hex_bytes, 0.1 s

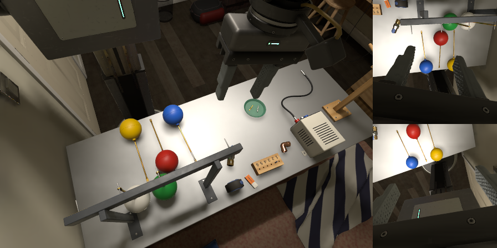R -217 142 240, 0 100 0, -96 0 -29, 110. L 97 290 209, -11 98 -17, -98 -13 -15, 56. Camera 915, 2 90 44, 100 -2 0

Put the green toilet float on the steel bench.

80080080080080080000080F88F91375F8968667E3
